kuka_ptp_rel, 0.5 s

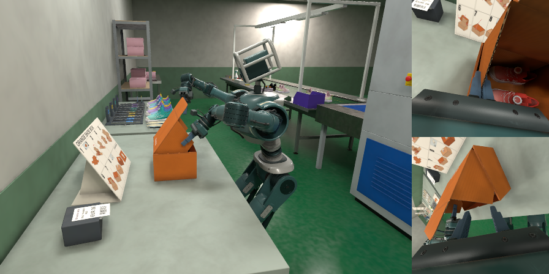R joints 111 67 -85 117 -57 72 73, 397 -164 278, 16 59 -79, -28 -74 -61, 44. L joints 113 43 -105 140 -126 85 104, 430 134 184, 74 1 -67, 4 -100 3, 1. Torso joints 337. Base. Camera 548 1326 587, -18 -94 -30, -98 18 1

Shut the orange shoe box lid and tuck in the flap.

R: PTP_REL {A1 -7.35, A2 3.43, A3 -0.99, A4 -10.51, A5 28.54, A6 -5.79, A7 -6.11}
L: PTP_REL {A1 0.37, A2 0.01, A3 0.35, A4 -0.11, A5 0.65, A6 0.05, A7 -0.28}
L: GRIP(0.0)
SET_torso({t1 -2.9})
